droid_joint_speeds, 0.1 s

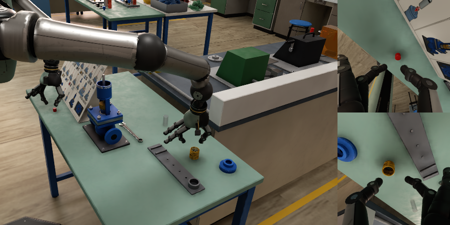R joints 86 32 -116 58 -55 16 -29, 666 -294 85, 8 14 -99, -86 50 0, 50, tips 0 -35 145, 23 102 129, 0 33 147, -23 102 129. L joints 77 66 -115 124 -61 -15 -82, 302 291 52, -14 -9 -99, 70 -71 -4, 29, tips 0 24 145, 23 -100 131, 0 -22 146, -23 -103 129. Torso joints 788. Base. Camera -9 -1039 778, 51 70 -50, 83 -56 7

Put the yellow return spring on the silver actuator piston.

[-0.07, -0.10, -0.05, -0.28, 0.04, 0.13, -0.11, 0.60, 0.000, 0.000, 0.000, 0.000, 0.000, 0.000, 0.000, 0.000, 0.000, 0.000, 0.000, 0.000, 0.00, 0.00, 0.00, 0.00, 0.00, 0.00, 0.00, 0.77, 0.000, 0.000, 0.000, 0.000, 0.000, 0.000, 0.000, 0.000, 0.000, 0.000, 0.000, 0.000, 0.000, 0.000, 0.000, 0.00]
